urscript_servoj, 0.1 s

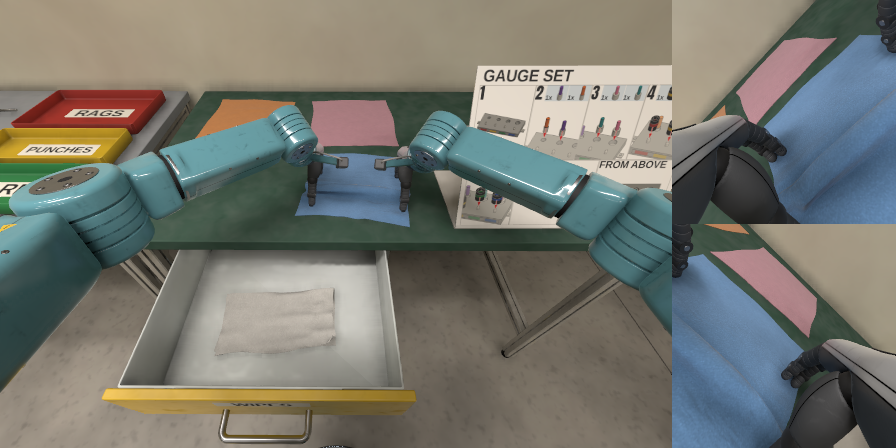R joints 81 25 -77 74 41 -66 58, 669 -152 864, 2 0 -100, 100 -7 2, 96, tips 16 -14 122, 21 97 125, 4 97 125. L joints 85 9 -84 57 47 -60 53, 685 50 864, 2 0 -100, -100 7 -2, 96, tips 16 13 122, 21 -97 125, 4 -100 125. Torso joints 259. Base. Head 0 49. Camera 165 0 1311, 66 0 -75, 0 -100 0
servoj([1.4063, 0.4406, -1.3518, 1.2903, 0.7157, -1.1603, 1.0156]) # right
rq_move(0) # right
set_thumb([0.016, -0.014, 0.122]) # right
set_index([0.021, 0.097, 0.125]) # right
set_middle([0.004, 0.097, 0.125]) # right
servoj([1.4906, 0.1601, -1.4667, 1.0025, 0.8145, -1.0442, 0.9250]) # left
rq_move(0) # left
set_thumb([0.016, 0.013, 0.122]) # left
set_index([0.021, -0.097, 0.125]) # left
set_middle([0.004, -0.100, 0.125]) # left
set_torso([0.259])
set_base([0.000, 0.000, 0.0000])
set_head([0.0011, 0.8511])

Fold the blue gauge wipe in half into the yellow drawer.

servoj([1.4013, 0.4481, -1.3519, 1.3074, 0.7153, -1.1678, 1.0219]) # right
set_thumb([0.015, -0.009, 0.124]) # right
set_index([0.021, 0.101, 0.125]) # right
set_middle([0.004, 0.106, 0.125]) # right
servoj([1.4861, 0.1661, -1.4675, 1.0139, 0.8153, -1.0503, 0.9294]) # left
rq_move(1) # left
set_thumb([0.016, 0.010, 0.123]) # left
set_index([0.021, -0.104, 0.124]) # left
set_middle([0.003, -0.105, 0.125]) # left
